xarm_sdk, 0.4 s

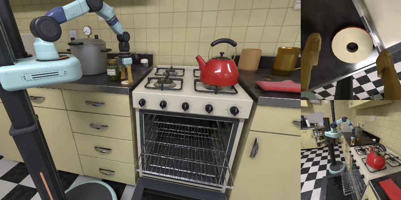R 394 82 942, 0 0 -100, 0 -100 0, 90. Camera 57 -730 1194, 47 78 -41, 85 -53 -1
arm.set_servo_cartesian([393.8, 81.8, 941.7, 180.0, 0.0, 0.0])
arm.set_gripper_position(765)

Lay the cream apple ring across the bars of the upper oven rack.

arm.set_servo_cartesian([393.2, 79.4, 933.3, 180.0, 0.0, 0.0])
